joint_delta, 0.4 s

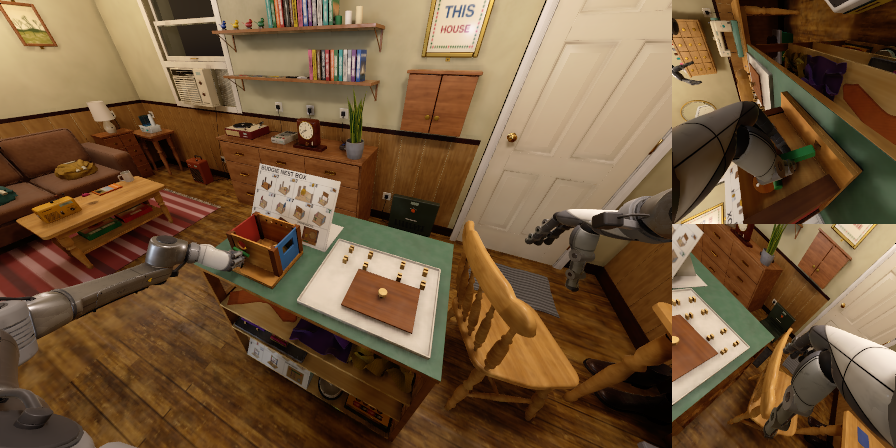R joints 40 83 -16 117 -106 83 -139, 535 -343 346, 0 0 -100, 100 0 0, 104, tips 9 -10 133, 25 112 135, 7 113 135, -11 113 131. L joints 21 70 -45 69 -27 47 4, 640 481 74, 82 -12 -56, 23 96 13, 3, tips 16 -35 134, 18 -60 136, 7 -48 70, -11 -46 62. Torso joints 784. Base. Head 11 37. Camera 140 18 676, 78 16 -61, 20 -98 0

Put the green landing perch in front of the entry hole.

L499489499485502518483497t502492498i501507498m500500500r500500500 B500500500 E499500
